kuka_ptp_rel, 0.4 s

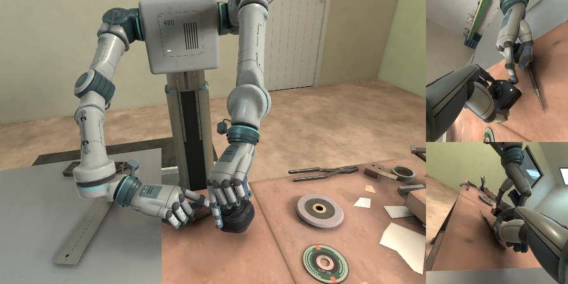R joints 57 18 123 38 -39 -64 -66, 682 -34 2, 11 47 -87, 34 81 48, 0, tips 33 78 94, 27 110 115, 5 29 74, -8 26 69, -19 29 64. L joints 114 -3 12 67 -123 10 68, 722 55 57, 32 15 -93, -63 77 -9, 37, tips 13 -10 122, 15 -92 122, 7 -32 70, -8 -29 64, -17 -31 56. Torso joints 710. Camera 1092 -13 442, -86 9 -51, 13 99 -6

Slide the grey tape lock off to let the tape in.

R: PTP_REL {A1 -1.45, A2 4.32, A3 -1.14, A4 7.60, A5 -0.70, A6 2.42, A7 2.45}
R: SET_index({index_x -0.1, index_y 3.3, index_z -1.4})
L: PTP_REL {A1 -0.50, A2 -1.46, A3 -1.46, A4 -1.54, A5 0.01, A6 1.24, A7 1.19}
L: GRIP(22.1)
